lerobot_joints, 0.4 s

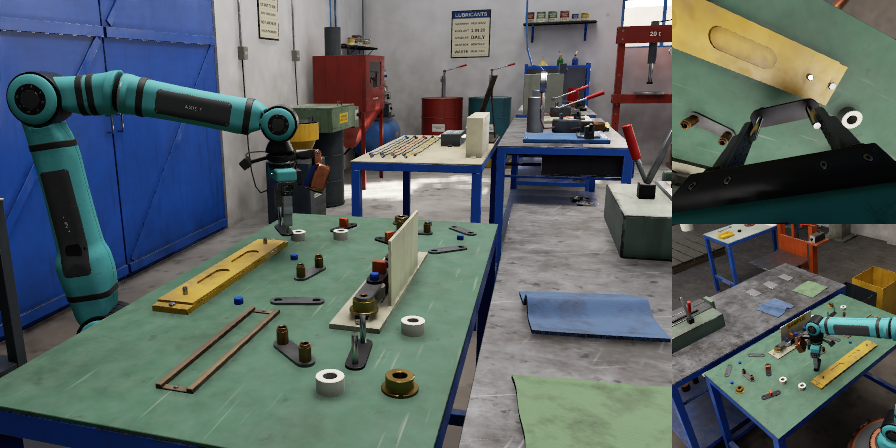R joints -23 -14 116 0 78 -16, 472 176 95, 0 0 -100, -64 77 0, 84. Base. Camera 1164 -1110 429, -38 89 -24, 92 39 -2
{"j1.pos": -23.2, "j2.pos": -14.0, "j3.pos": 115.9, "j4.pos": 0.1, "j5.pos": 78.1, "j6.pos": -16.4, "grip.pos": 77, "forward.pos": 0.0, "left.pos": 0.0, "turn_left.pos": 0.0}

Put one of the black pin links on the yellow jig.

{"j1.pos": -17.4, "j2.pos": -18.7, "j3.pos": 119.9, "j4.pos": -0.1, "j5.pos": 79.0, "j6.pos": -2.2, "grip.pos": 69, "forward.pos": 0.0, "left.pos": -0.1, "turn_left.pos": 0.0}
